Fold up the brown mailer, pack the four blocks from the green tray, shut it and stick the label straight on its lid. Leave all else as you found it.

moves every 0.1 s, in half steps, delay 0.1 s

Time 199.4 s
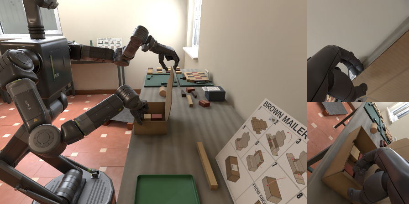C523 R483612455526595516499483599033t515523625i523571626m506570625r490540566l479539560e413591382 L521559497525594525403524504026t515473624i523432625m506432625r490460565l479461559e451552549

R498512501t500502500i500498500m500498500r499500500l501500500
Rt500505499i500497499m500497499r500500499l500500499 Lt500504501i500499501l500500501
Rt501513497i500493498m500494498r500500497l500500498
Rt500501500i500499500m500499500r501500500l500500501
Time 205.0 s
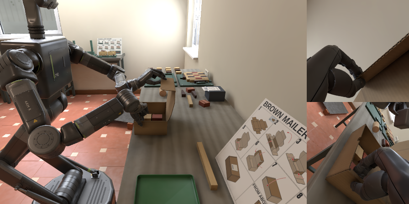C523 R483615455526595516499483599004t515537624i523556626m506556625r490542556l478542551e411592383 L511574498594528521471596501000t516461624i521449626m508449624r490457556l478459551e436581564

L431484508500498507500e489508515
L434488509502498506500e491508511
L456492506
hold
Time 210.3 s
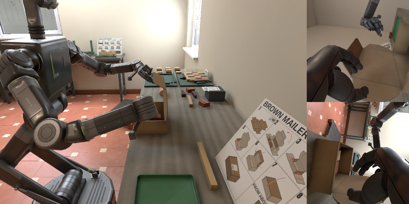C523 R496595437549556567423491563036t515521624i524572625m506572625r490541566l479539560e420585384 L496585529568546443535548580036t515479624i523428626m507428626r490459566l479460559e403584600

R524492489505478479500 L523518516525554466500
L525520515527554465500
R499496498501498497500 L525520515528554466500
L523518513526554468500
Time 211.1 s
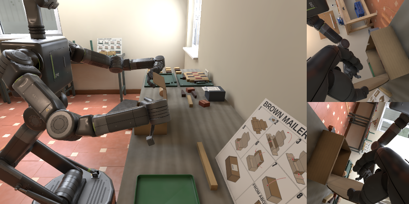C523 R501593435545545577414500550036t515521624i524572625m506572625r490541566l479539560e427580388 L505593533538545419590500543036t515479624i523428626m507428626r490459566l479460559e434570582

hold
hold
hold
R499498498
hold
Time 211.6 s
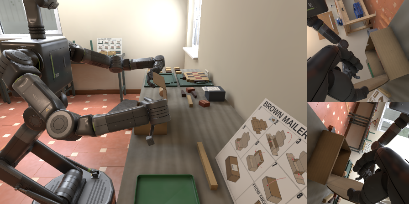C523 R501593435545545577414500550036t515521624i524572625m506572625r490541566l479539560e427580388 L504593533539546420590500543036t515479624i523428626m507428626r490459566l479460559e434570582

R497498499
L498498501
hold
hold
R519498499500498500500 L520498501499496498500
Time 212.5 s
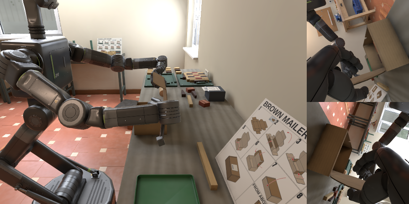C523 R508593435543545578412499548036t515521624i524572625m506572625r490541566l479539560e435573394 L510593532541545421589500546036t515479624i523428626m507428626r490459566l479460559e438567577

R508496540 L496496447
R498498550 L495496467
R497498548 L497496488
R500498532
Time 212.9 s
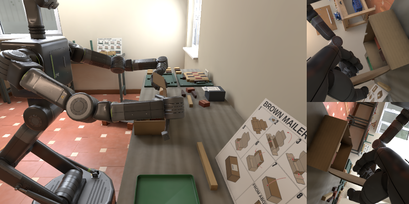C523 R512593444542545579412500547036t515521624i524572625m506572625r490541566l479539560e439570400 L511593522542545421588500547036t515479624i523428626m507428626r490459566l479460559e438569575

R499498513
hold
hold
hold
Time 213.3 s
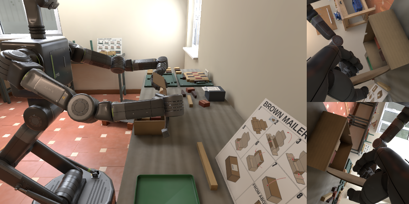C523 R512593447542545579412500547036t515521624i524572625m506572625r490541566l479539560e439571401 L511593522542545421588500547036t515479624i523428626m507428626r490459566l479460559e438570575

hold
hold
R496498501
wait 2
R497496499
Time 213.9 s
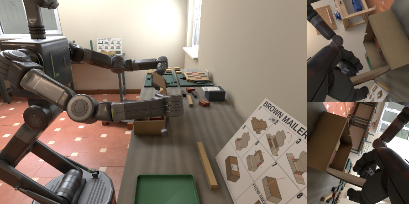C523 R512593447542545579412500547036t515521624i524572625m506572625r490541566l479539560e439572401 L511593522542545421588500547036t515479624i523428626m507428626r490459566l479460559e438570575

hold
Rt500502500i500498500m500497500 Lt500498500i501504500m500503500
R496496501500502500500t500505500i500496500m500495500 L494498499500498500500t500495500i501506500m500506500
R493498500500504500500i500496500m500495500 L494498499500496500500i500506500
R493498500500506500500t500504500i500496500m500495500 L493498500500494500500t500496500i500507500m500506500
R493498500500506500500t500504500i500496500m500495500 L492496498500492500500t500496500i500506500m500506500
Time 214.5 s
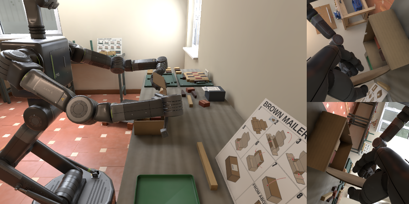C523 R511593447543545578412499548028t515525624i524569625m506568625r490541566l479539560e438573400 L511593522543545422588500548027t515475624i524433626m507433626r490459566l479460559e437570576

R494498502500506500500i500496500m500495500 L493498497500494500500i500507499m500506499
R494498502499506498500t500504500i500496500m500495500 L494498499500494500500t500501500i500507499m500506499
R493498500500508500500t500499500i500496500m500495500 L494498499499494498500i500506500m500505500
R493498500500506500500i500495500m500495500 L492498498499494498500i500504500m500504500
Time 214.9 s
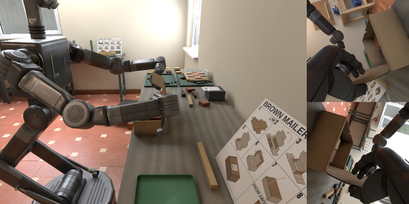C523 R511593447546545577414500551020t515528624i524565625m506563625r490541566l479539560e436576398 L510593522546545424586500552018t515472624i524440625m507439625r490459566l479460559e435572578

R491498501502506499500i500495500m500495500 L492498498500494500500t500501500i500505500m500504500
R494496502502506499500i500495500m500495500 L494496499500494500500i500505500m500505500
R494498502500506500500i500495500m500495500 L494498499500494500500m500505500
R494498502500506500500i500495500m500495500 L494498499500494500500t500497500i499501500m499500500
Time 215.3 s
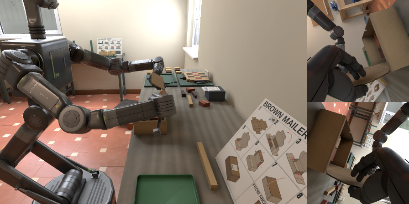C523 R510593447550545574417500556015t515527624i524558625m506556626r490541566l479539560e433579396 L510593522550545426583500556014t515475624i524447626m507445625r490459566l479460559e432574581

Ri500495500 L494498499500496500500t500491499i499502499m499501499r500500499
Rt500503500i500497500m500499499 Lt501483496i498506497m499504497r500500497l500500498
Rt501512497i499497498m500496497r500500499l500500499 Lt501483496m500506497
Rt502520495i498494497m499492496r500500497l501500497 Lt501488497m500507496r500500497l501500497
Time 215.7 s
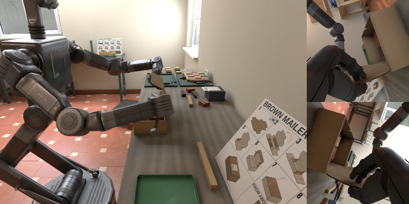C523 R509593447552545573419500558011t515526624i524553626m506552626r490541566l479539560e431581396 L509593522552545428581500559005t515469624i523451624m506447625r490459565l479460559e431575582

Rt502523493i498492496m499489494 Lt501489497i499506498m499510496r500500497
Rt501517494m499488493r500500497l501501497 Lt501489497i498507498m499510496r500500497l501499498
Rt501516494i499494497m499485492r500500497l501500497 Lt501488496i498508497r500500497l500500498
Rt501516494i498493497l500500498 Lt502485495i498508497m499510495r500500497l500500498
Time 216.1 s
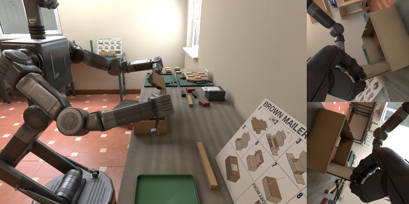C523 R509593447552545573418500558000t516535623i523548623m506552625r490541563l479539557e431581396 L509593522552545427581500558001t515466623i523452624m506449625r490460562l479460556e431575582

Rr500500497l500500498 Lt502483494l500500498
R497498499500506500500t501517494l500500498e492502488 L497498499500494500500t502482493i498508496m499510494r500499497l500499498
R489498502500516500500i499494498r500501497l500501498 L491498497500484500500l500499498
R482500505500524500500 L484498494500476500500i497508496
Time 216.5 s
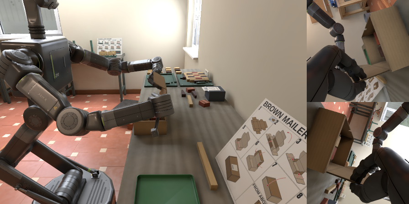C523 R509593447552545572419500559000t516534623i522548623m507550625r490540560l479540554e431581395 L509593522553545428581500559000t515466623i523453624m505449625r490459559l479460553e430576582

R480500509500528500500 L480498492500472500500r499499499l500499499
R481500511500530500500r499501498l500501499 L482500491499470498500t502482494l500499499
R483498511500530500500 L482498488499470498500
R483500511500530500500 L484498487500470500500r500499499
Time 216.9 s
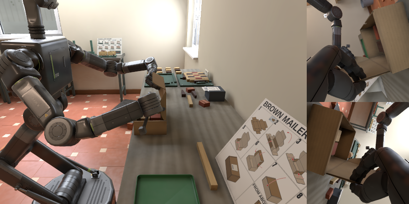C523 R507593448565545561431500573000t515534623i522547623m507550625r490542557l479541552e422588390 L506593520565545439568500573000t515466623i522453624m505450624r490458557l478458551e422580589

R483500514500530500500 L483498485500470500500
R484500516502530499500 L483498482500470500500
R487498516502528499500 L485498481500472500500
R488498518500528500500 L488498482499472498500
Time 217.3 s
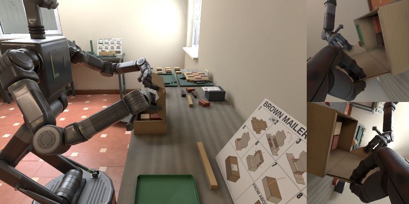C523 R504593450576545546449500586000t515534623i522547623m507549624r490542556l478541551e413594387 L504593518577545455551499586000t515466623i522454624m505451624r490457556l478458551e414581595

R489500520500528500500 L489500481499472498500
R487500521502528499500t502518494m498490494r500501499l500501499 L488500479499470498500
R489502522501528497500 L487500477499470498500
R489502522501528497500 L489502476499472498500i498508496m500506496
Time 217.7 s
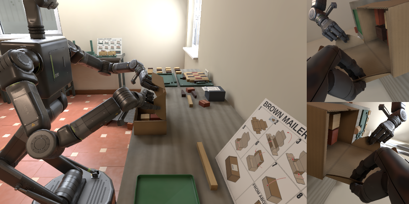C523 R502593453584545529467500594000t515534623i522547623m506548624r490542556l478541551e408597386 L502593516585545472532499595000t515466623i522454624m505452623r490457556l478458551e411580598

R490504521501530497500 L489504476499472498500
R490506521501530497500 L488506475498472497500t502481493m500505497
R490506524501528497500i499494497m500492496 L489506476499472496500
R491508526501526494500 L490508475499472496500i498507497m501504498
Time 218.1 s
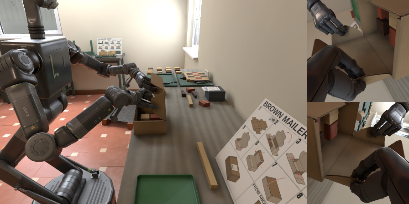C523 R500594456590543511488501599000t515534623i522547624m505548624r490543555l478542551e403602390 L500594512590542489512500599000t515467624i522454624m505453622r490457556l478458551e409586596

R492512534502524492500 L491512465500474493500
R491514540500520490500 L490514461500480493500t502479493m500503499
R494512526t503520493m502495497 L494512473499490496500m500501500
Lt504478492
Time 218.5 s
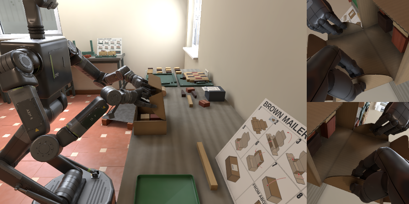C523 R499595461592538497504500600000t514533624i523547623m503546624r490543555l478542550e399610401 L499595508593538504496500600000t514468624i522455624m506455622r490457556l478458551e405600583

Rm501497498 L501504494501500502500t504477492
Ri497493496
hold
Lm500499500
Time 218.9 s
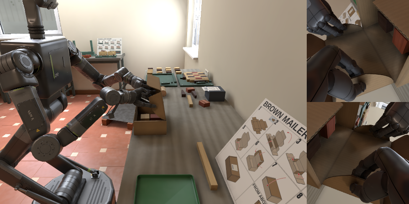C523 R499595463593536493507500600000t514533624i523547623m505545623r490543556l478542551e398611403 L498595506593536507493500600000t513469624i522454624m506455622r490457556l478458551e405602580

Lt504477491
R492510503500498500500m500497498 L492510498500500500500i498508496
R480518499499498496500 L479516502499500496500t505477492m499504498
R473526499499498491500 L472526502500502493500e451526495
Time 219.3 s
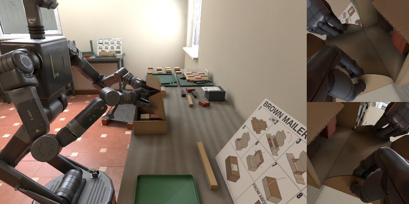C523 R498596463594535494507500600000t514533624i521547623m505546623r490543555l478542550e397611402 L497596506594534507492500600000t513469624i523454624m506454622r490457556l478458551e404602580

R471532500499500488500i499492496 L471534500500502490500e441534485
R477538501499500488500t506522492i499490496m500495498 L476540500502500492500m500502498e439538474
R480542499500498493500 L479542502503500493500r500500501e442534472
R484544498498498497500 L484544501502500496500e447526476
